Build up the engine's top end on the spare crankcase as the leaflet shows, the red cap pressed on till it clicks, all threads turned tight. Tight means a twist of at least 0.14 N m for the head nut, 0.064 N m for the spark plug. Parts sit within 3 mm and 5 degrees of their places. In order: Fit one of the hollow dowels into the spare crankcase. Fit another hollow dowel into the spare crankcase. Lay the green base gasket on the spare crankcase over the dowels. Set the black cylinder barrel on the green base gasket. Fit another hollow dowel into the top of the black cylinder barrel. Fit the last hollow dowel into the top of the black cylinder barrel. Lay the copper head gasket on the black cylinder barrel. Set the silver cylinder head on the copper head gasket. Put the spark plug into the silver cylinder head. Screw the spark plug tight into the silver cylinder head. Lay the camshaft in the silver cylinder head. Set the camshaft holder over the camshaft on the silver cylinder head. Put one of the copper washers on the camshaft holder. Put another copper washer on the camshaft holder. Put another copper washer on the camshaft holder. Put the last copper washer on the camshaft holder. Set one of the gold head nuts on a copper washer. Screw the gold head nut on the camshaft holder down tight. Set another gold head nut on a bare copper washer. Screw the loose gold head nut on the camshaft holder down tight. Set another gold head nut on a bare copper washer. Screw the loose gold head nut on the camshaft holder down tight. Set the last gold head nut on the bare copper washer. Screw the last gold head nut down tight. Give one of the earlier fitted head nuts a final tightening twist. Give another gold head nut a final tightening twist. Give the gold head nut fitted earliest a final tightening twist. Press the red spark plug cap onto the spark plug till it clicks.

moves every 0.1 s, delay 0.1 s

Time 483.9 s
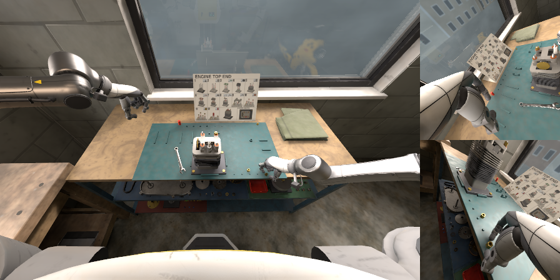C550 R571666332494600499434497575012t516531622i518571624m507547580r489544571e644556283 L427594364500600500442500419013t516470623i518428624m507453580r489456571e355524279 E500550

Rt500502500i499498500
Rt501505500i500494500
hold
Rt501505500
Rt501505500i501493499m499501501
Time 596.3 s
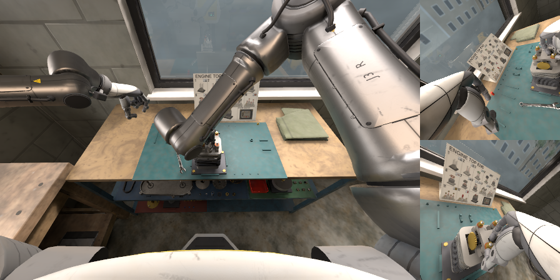C550 R492616342502600503571497571010t517533622i518571624m506547580r489544571e542513331 L428594364500600500442500419013t516470623i518428624m507453580r489456571e356524278 E500550

R501499499500484500500
R502500500500469500500
R503500499500462500500e526495501
R502499499500460501500
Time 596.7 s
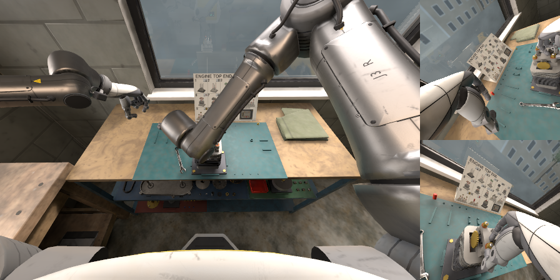C550 R492616342502600503541496591010t517532622i518571624m506547580r489544571e549511331 L428593364500600500442500419013t516470623i518428624m507453580r489456571e356524278 E500550

R501499499500460501500
R502500498500463501500t500501500i500497499e537501501
R502500498500476501500t501504500i501494499
hold
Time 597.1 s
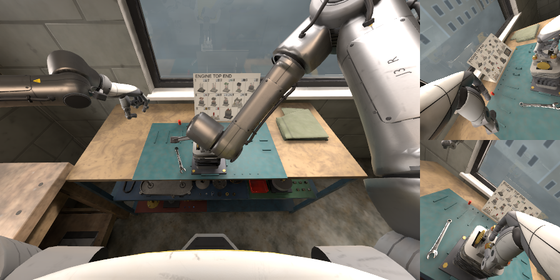C550 R491616342500600503493497600008t517533622i518569624m506547580r489544571e561511331 L428593364500600500442500419013t516470623i518428624m507453580r489456571e355524278 E500550

R501500499500498500500t501504500i501495500
Rt501504500i500496500
R501499499t500499500i500496500
Rt500499500i500495500
